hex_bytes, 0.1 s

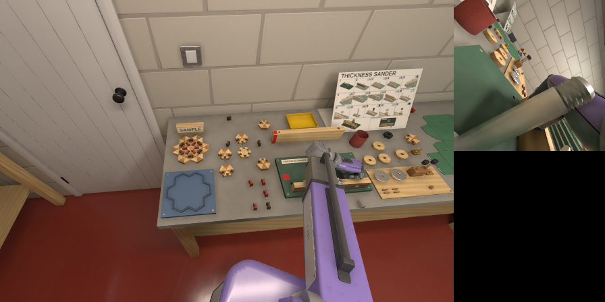R 544 785 448, 43 83 -35, 89 -45 3, 2, tips 16 35 122, 16 67 123, 6 36 86, -8 31 78, -18 32 70. Base. Camera 831, 0 80 60, 100 0 0

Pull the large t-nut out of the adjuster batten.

81380581081A7FE7F5FFF8028187FB8037E67FF80080080080080080080C8007FD800800800
